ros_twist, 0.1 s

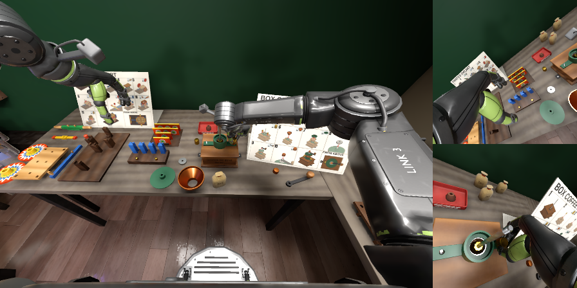R 552 -72 114, 1 0 -100, 82 -57 1, 16, tips 15 31 124, 24 62 125, 6 62 125, -10 41 57, -22 41 51. L 458 289 323, 0 0 -100, -100 2 0, 75, tips 15 -2 125, 24 -92 125, 7 -92 126, -10 -40 66, -21 -39 60. Base. Head 0 47. Camera 102 3 559, 69 0 -73, 0 -100 0

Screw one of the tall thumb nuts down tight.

right_twist: {linear: {x: 0.000, y: 0.000, z: 0.000}, angular: {x: 0.03, y: -0.05, z: -0.98}}
right_gripper: {position: 0.001}
right_thumb: {thumb_x: -0.013, thumb_y: -0.060, thumb_z: 0.020}
right_index: {index_x: 0.002, index_y: 0.023, index_z: 0.009}
right_middle: {middle_x: 0.003, middle_y: 0.032, middle_z: 0.010}
right_ring: {ring_x: 0.000, ring_y: 0.000, ring_z: 0.000}
right_little: {little_x: 0.000, little_y: 0.000, little_z: 0.000}
left_twist: {linear: {x: 0.003, y: 0.001, z: -0.001}, angular: {x: 0.00, y: 0.00, z: 0.00}}
left_gripper: {position: 0.075}
left_thumb: {thumb_x: 0.000, thumb_y: 0.000, thumb_z: 0.000}
left_index: {index_x: 0.000, index_y: 0.000, index_z: 0.000}
left_middle: {middle_x: 0.000, middle_y: 0.000, middle_z: 0.000}
left_ring: {ring_x: 0.000, ring_y: 0.000, ring_z: 0.000}
left_little: {little_x: 0.000, little_y: 0.000, little_z: 0.000}
cmd_vel: {linear: {x: 0.000, y: 0.000}, angular: {z: 0.00}}
head: {pan: 0.00, tilt: 0.00}
